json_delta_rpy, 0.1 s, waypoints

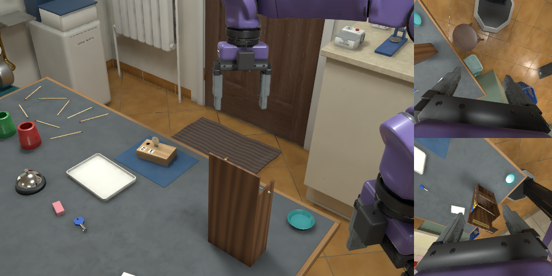R 471 -517 1187, 6 23 -97, -99 12 -3, 85. L 419 -63 1197, 0 0 -100, 0 100 0, 94. Camera 716 237 1672, -18 -79 -59, -98 22 1

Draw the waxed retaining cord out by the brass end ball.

{"right": {"position": {"x": 18.5, "y": -3.1, "z": -18.2}, "rotation": {"roll": 2.9, "pitch": -5.3, "yaw": 11.5}}, "left": {"position": {"x": 0.1, "y": 0.2, "z": 0.0}, "rotation": {"roll": 0.0, "pitch": 0.1, "yaw": 0.0}}}
